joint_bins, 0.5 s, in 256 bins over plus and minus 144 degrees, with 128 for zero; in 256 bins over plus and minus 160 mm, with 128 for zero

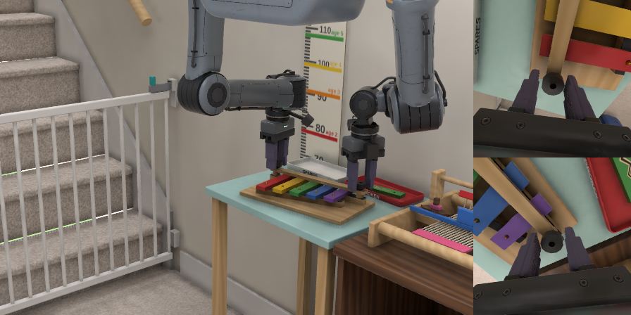R joints 18 -2 -43 72 -73 -79 -133, 344 41 67, 0 0 -100, 93 -37 0, 38. L joints -13 -2 -1 102 70 -87 29, 307 299 67, 0 0 -100, -99 -15 0, 38. Torso joints 589. Base. Camera -933 -908 622, 64 71 -30, 74 -67 1

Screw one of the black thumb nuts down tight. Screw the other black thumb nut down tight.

128 128 128 128 128 128 128 0 128 128 128 128 128 128 128 0 128 128 128 128
